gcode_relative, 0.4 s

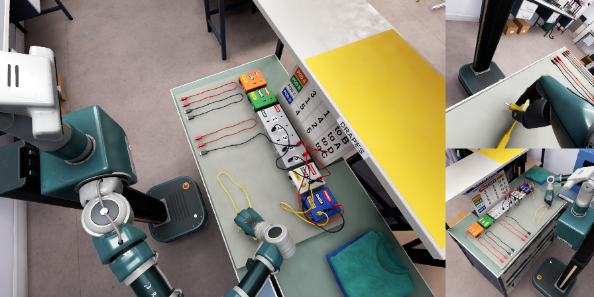R 369 -299 870, -8 -4 -100, -43 90 0, 0, tips 15 39 125, 15 60 126, 6 45 62, -10 42 56, -22 41 51. Base. Camera 330 -315 1723, 9 37 -92, 93 -36 -5

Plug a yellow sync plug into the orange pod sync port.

G91 G1 X-15.8 Y26.1 Z-3.9 A0.2 B0.4 C-21.7 S0.0
